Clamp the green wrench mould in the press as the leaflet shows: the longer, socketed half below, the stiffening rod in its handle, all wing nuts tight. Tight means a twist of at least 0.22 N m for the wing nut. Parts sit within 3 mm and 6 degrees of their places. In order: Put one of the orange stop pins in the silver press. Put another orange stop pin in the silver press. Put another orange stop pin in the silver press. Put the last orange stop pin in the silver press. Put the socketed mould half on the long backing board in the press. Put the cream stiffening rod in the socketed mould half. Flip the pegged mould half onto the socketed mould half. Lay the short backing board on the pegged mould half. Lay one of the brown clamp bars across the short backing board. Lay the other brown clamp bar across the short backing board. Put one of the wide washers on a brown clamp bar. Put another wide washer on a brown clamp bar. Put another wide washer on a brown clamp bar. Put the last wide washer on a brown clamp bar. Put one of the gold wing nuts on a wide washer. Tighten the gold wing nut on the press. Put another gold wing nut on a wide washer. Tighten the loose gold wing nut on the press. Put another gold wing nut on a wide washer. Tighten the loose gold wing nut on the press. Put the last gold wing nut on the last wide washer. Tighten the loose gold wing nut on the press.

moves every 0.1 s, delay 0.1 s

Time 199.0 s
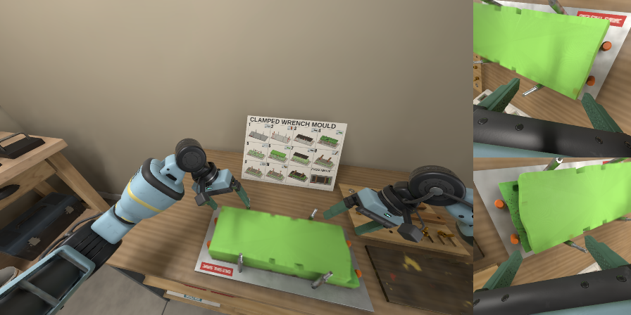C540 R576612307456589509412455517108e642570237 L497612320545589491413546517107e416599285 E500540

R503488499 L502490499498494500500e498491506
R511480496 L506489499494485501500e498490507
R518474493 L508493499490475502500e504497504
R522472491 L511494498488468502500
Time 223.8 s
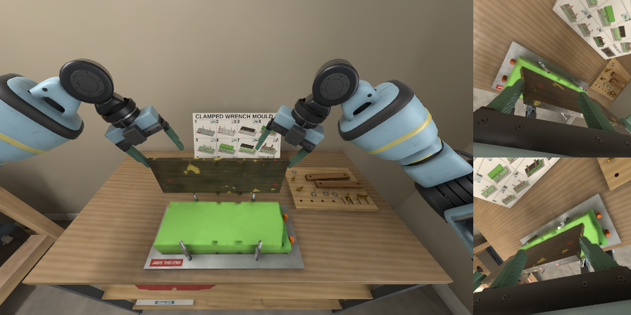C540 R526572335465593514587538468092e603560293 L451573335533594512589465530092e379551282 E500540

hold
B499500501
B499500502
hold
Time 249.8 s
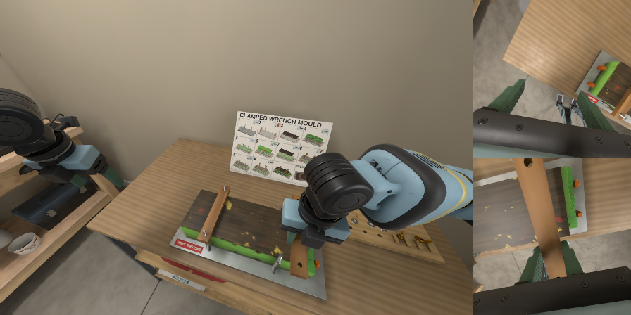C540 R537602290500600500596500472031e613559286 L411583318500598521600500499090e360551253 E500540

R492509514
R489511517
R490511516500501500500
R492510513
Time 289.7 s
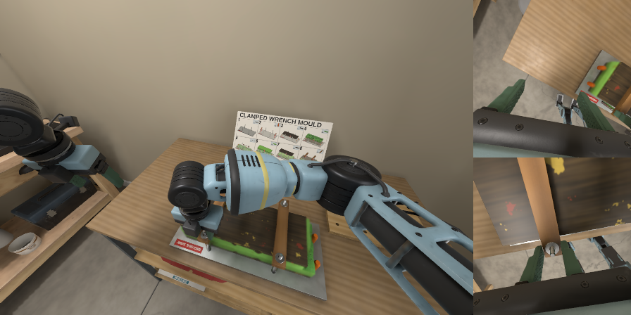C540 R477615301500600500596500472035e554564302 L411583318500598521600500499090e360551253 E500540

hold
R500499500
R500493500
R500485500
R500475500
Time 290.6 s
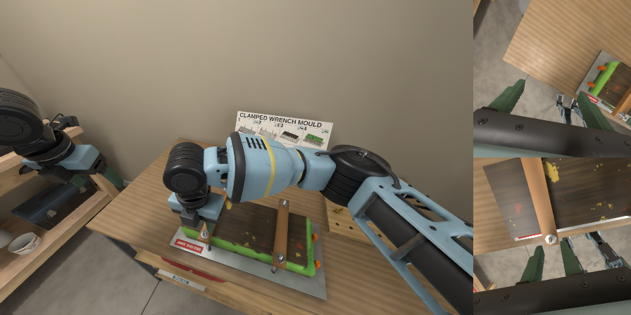C540 R480603301500600501596500471029e556558303 L411583318500598521600500499090e360551253 E500540

R554494503500506500500e553497498
R561496503500506500500e560497493
R563496503499506500500
R563499503499506500500
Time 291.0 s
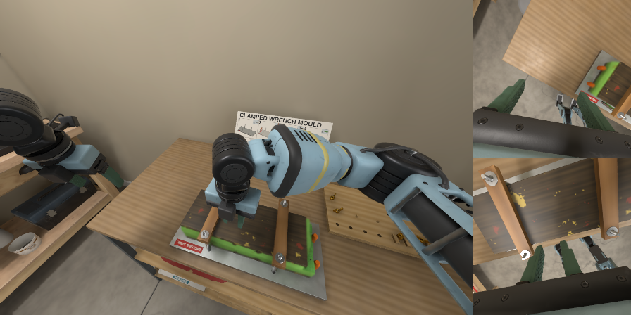C540 R501600302500600501593501464029e578557302 L411583318500598521600500499090e360551253 E500540

R564500504500506499500
R563500503500506499500
R564500503499506499500
R563500503499506500500
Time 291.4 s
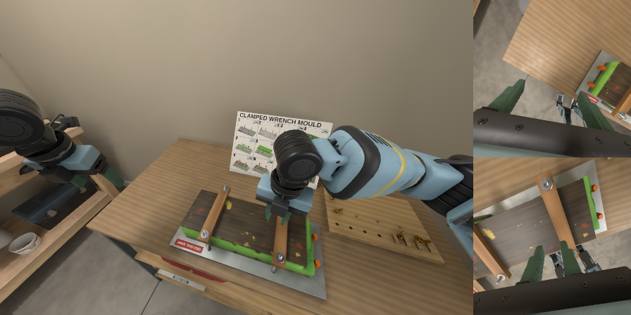C540 R533600304500600501589501455029e611558288 L411583318500598521600500499090e360551253 E500540

R563500504500506500500e550494458
R563501504500506499500e544493456
R563500503499507499500e539494453
R562500503500506500500
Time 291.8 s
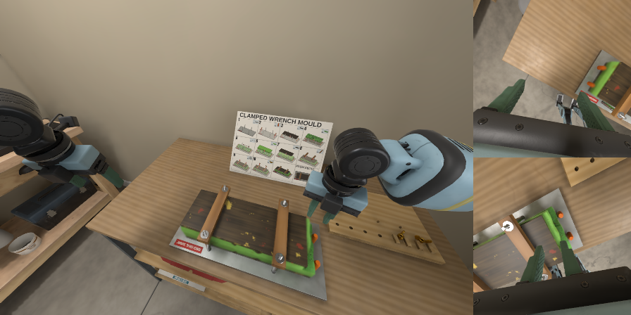C540 R558600305500600500585500448029e627556273 L411583318500598521600500499090e359551253 E500540

R563500504500506500500
R562501504499506499500
R563502504500506499500
R562506504500506499500
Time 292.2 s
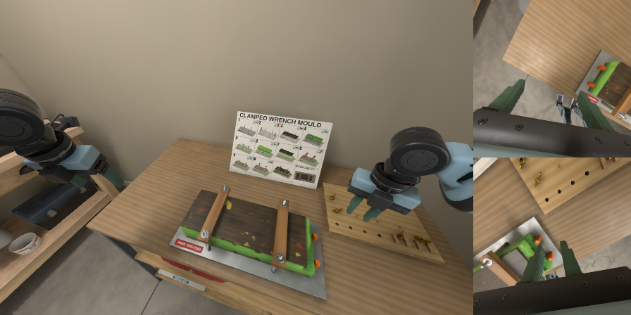C540 R589600307500600500579500439029e641553248 L411583318500598521600500499090e359551253 E500540

R562512503500507500500
R560519503500506500500
R557525503500505499500
R553533503500505499500
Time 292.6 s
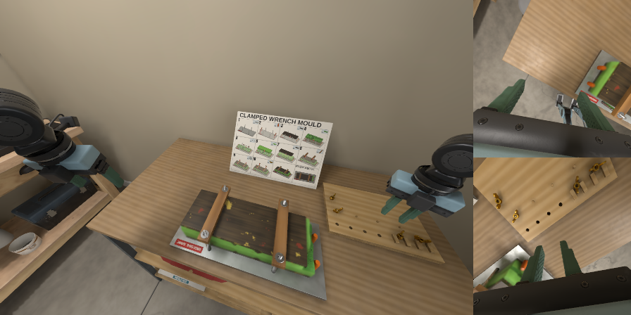C540 R612605308499600500574500433029e644552238 L411583318500598521600500499090e360551254 E500540

R549538503500505499500
R542539503500504499500
R534536502501503500500
R523528501501503500500
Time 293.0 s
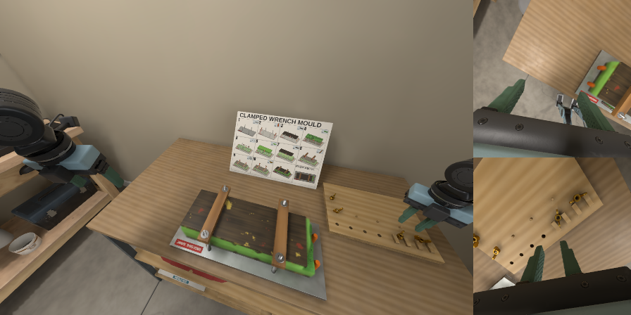C540 R634620309500600499569499427029e645553234 L411583318500598521600500499090e360551253 E500540

R513517501
R505508501
hold
hold
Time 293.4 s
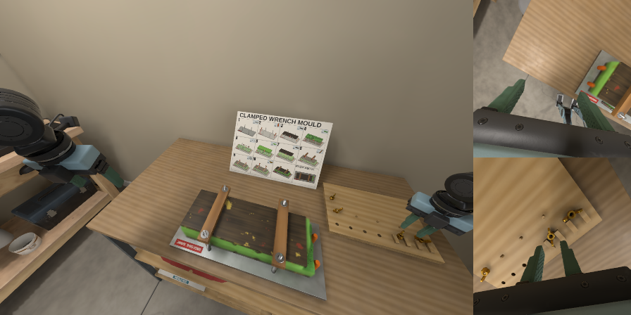C540 R642629309500600500567500426029e644555235 L411583318500598521600500499090e360551253 E500540

hold
hold
hold
R498505499500502500494
R496511498500503500500
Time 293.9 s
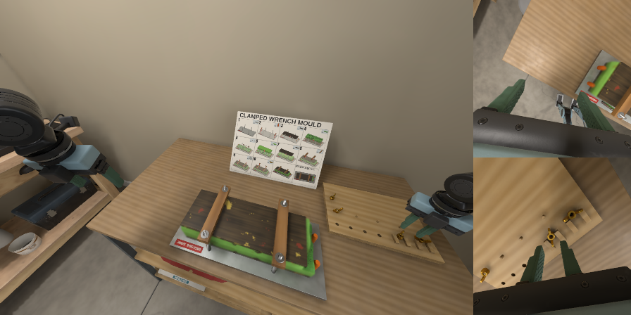C540 R641629309500600500567500425029e645555235 L411583318500598521600500499090e360551253 E500540

R495518497500503500500
R496521498500502500500
R498519498
R500514499500501500500
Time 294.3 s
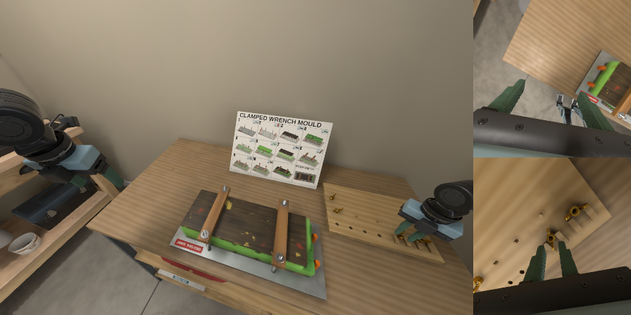C540 R640637308500600500564500423023e644557235 L411583318500598521600500499090e360551254 E500540

R500508500
hold
hold
R500500500500500500478
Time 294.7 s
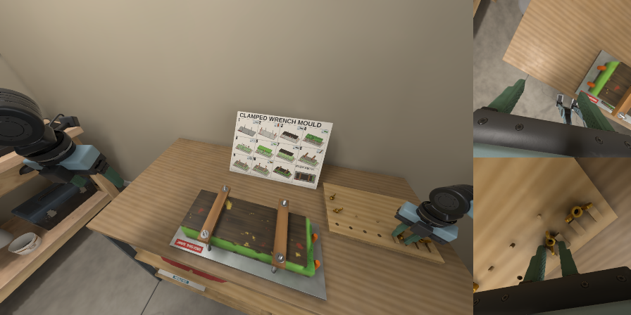C540 R640640308500600500563500422023e644558236 L411583318500598521600500499090e360551253 E500540

hold
hold
hold
hold
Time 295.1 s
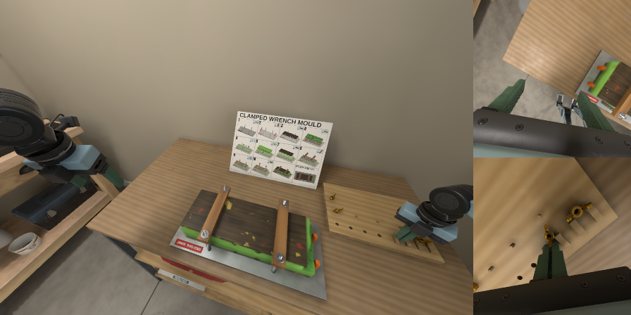C540 R640640308500600500563500422003e644558236 L411583318500598521600500499090e360551253 E500540

hold
R500493500
R499485500
R495474501500498500500
R489465503500496500500
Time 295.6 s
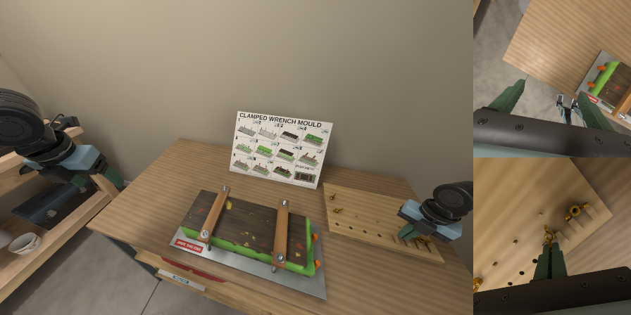C540 R639635308500600500563500423003e644557235 L411583318500598521600500499090e360551253 E500540

R480456506500492500500
R472451507500489500500
R467451508499488500500e499492510
R463453509499486500500
